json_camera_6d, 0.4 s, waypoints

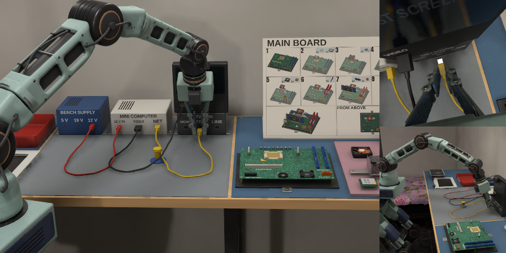R 28 3 1826, 8 74 67, 99 -1 -11, 14. Camera 682, -4 -94 -35
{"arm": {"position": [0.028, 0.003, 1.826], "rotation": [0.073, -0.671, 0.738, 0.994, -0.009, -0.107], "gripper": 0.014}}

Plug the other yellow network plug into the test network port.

{"arm": {"position": [0.031, -0.001, 1.829], "rotation": [0.073, -0.671, 0.738, 0.994, -0.009, -0.107], "gripper": 0.000}}
